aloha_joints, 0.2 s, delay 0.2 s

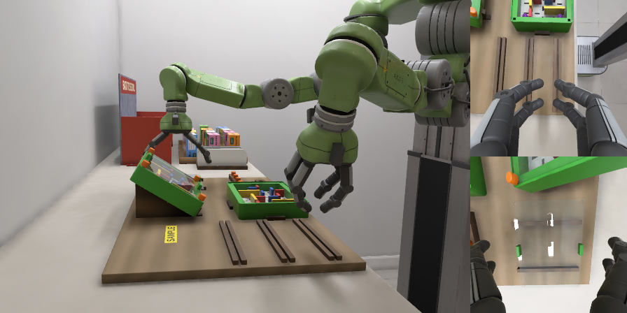R joints -3 48 20 37 141 130 138, 679 -128 87, 0 14 -99, 100 0 0, 126, tips 18 -93 133, 18 94 133, -18 94 134, -18 -95 133. L joints 38 -5 96 10 88 -155 34, 445 377 108, 0 -42 -91, -100 0 -1, 16, tips 18 16 146, 18 -16 146, -18 -16 146, -18 15 147. Torso joints 736. Base. Camera 683 1002 277, -15 -98 -15, -99 15 2
[0.668, -0.087, 1.672, 0.182, 1.530, -2.702, 0.599, 0.12, 0.018, 0.016, 0.146, 0.018, -0.016, 0.146, -0.018, -0.016, 0.146, -0.018, 0.015, 0.147, -0.057, 0.834, 0.341, 0.641, 2.462, 2.274, 2.414, 1.00, 0.018, -0.093, 0.133, 0.018, 0.094, 0.133, -0.018, 0.094, 0.134, -0.018, -0.095, 0.133, 0.736, 0.000, 0.000, 0.000]

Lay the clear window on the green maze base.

[0.668, -0.087, 1.672, 0.182, 1.530, -2.702, 0.599, 0.12, 0.018, 0.016, 0.146, 0.018, -0.016, 0.146, -0.018, -0.016, 0.146, -0.018, 0.015, 0.146, -0.059, 0.840, 0.259, 0.649, 2.531, 2.160, 2.477, 1.00, 0.018, -0.091, 0.136, 0.018, 0.090, 0.136, -0.018, 0.091, 0.136, -0.018, -0.090, 0.136, 0.736, 0.000, 0.000, 0.000]
